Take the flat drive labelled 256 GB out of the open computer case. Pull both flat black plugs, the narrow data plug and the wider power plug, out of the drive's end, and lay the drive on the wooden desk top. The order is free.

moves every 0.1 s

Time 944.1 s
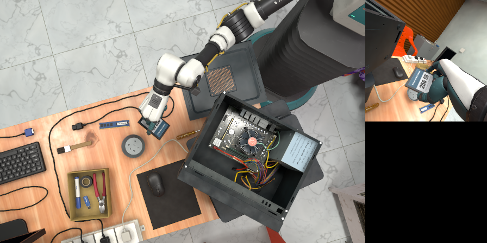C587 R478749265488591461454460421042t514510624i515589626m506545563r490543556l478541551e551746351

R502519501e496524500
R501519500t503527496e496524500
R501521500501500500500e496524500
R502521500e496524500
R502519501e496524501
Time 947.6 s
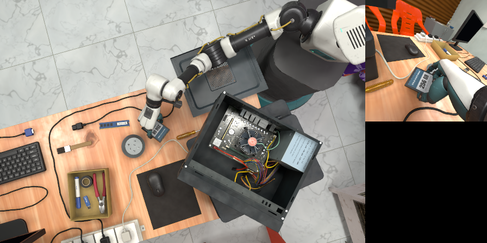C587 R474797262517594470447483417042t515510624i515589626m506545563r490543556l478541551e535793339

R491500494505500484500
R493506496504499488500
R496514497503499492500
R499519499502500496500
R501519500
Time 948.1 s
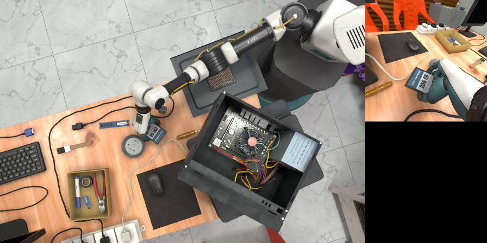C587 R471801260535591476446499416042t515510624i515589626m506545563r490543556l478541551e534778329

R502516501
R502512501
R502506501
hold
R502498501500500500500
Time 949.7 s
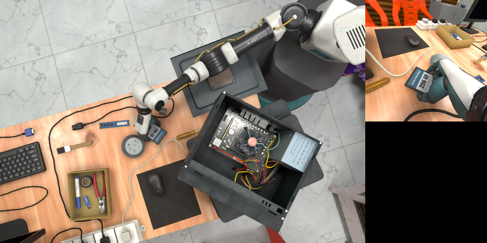C587 R471809259535591477446500416042t516510624i515589626m506545563r490543556l478541551e535781329

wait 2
Rt501522497i501478499
Rt500508499i500492500
R502497501t500499500i500501500
Rt500497500i501503500
Rt500495500i500504500
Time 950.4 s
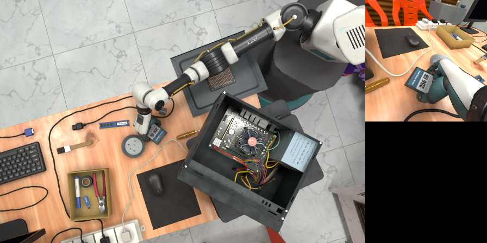C587 R471809259535591477446499416045t516508624i514592625m506545563r490543556l478541551e535781329

Rt500489500i501507500m500499505r500500503l500499503
Rt500491500i501505500m500499506r500500504
Rt500495500i501499500m500500506r500499504l501497504
R502497501m500500506r500498506l501499504
R502492501m500500505r500498504l501499504
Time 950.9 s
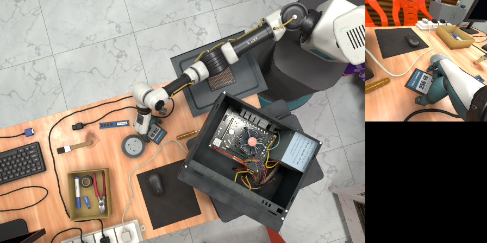C587 R471809259535591477446499416055t516499624i515595626m506544570r490542561l479539556e535781329

R502485501m500500504r500498503
R503475503r500500502l500500502
R503468505499501501500r500500502
R504465510496503503500t499500500
R506466516493504504500
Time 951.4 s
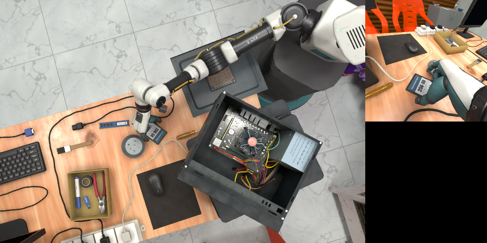C587 R471797261533591474445496417055t515499624i515594626m506544574r490541566l478539559e534780331

R507468520491505505500
R507469520491505505500
R507473517492504505500
R506476515493503504500
R505480512494503503500
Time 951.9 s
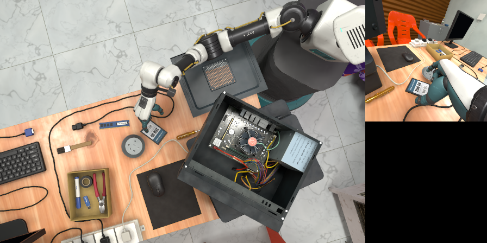C587 R473783269522588459439480423055t515499624i515594626m506544574r490541566l478539559e531789349

R505484510495502503500
R504489507497501502500
hold
R501497501
hold
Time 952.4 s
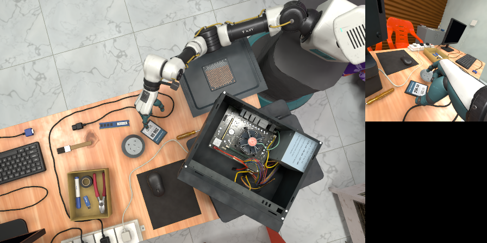C587 R474779272519587455438475425055t515499624i515594626m506544574r490541566l478539559e530789355

hold
hold
hold
hold
hold
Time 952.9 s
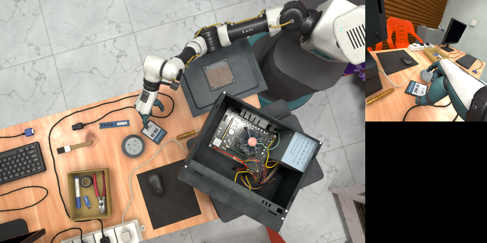C587 R474779272519587455438475425055t515499624i515594626m506544574r490541566l478539559e530789355

hold
hold
hold
hold
hold
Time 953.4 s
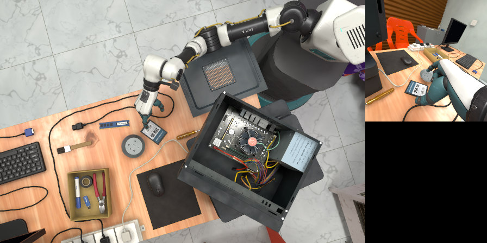C587 R474779272519587455438475425055t515499624i515594626m506544574r490541566l478539559e530789355

done
